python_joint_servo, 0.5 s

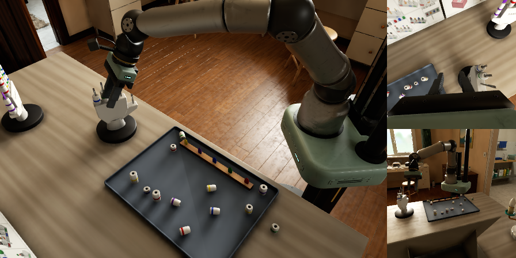R joints -32 42 -55 83 62 56 119, 716 24 217, 46 19 -87, 39 -92 0, 38. Torso joints 528. Base. Camera 531 684 743, -6 -70 -71, -100 8 1
arm.servo_j([-0.561, 0.737, -0.962, 1.446, 1.084, 0.970, 2.077])
arm.gripper.move(0.038)
torso.move(0.528)
base.move(0.000, 0.000, 0.000)

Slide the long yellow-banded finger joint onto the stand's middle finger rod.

arm.servo_j([-0.732, 0.755, -0.883, 1.667, 1.202, 0.725, 2.023])
torso.move(0.526)
